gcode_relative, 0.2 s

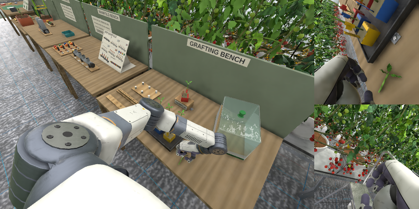R 548 -376 452, 35 -19 -92, 81 -43 40, 5, tips 17 32 106, 18 62 108, 7 43 74, -10 40 66, -21 39 60. L 438 204 49, -42 0 -91, 0 -100 0, 9, tips 18 -30 106, 18 -65 108, 6 -43 74, -10 -40 66, -21 -39 59. Base. Head 45 45. Camera 108 58 774, 50 50 -71, 71 -71 0

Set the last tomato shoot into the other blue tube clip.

T1 G91 G1 X0.0 Y0.0 Z0.0 A0.0 B0.0 C0.0 S5.8
T2 G91 G1 X1.5 Y1.7 Z-8.0 A0.0 B0.0 C-1.5 S6.4
T2 M100 (thumb) 0.0 -2.6 -1.0
T2 M100 (index) 0.0 2.8 -2.0
T2 M100 (middle) 0.0 0.1 -1.6
T2 M100 (ring) 0.0 0.0 -2.1
T2 M100 (little) -0.2 0.0 -2.1
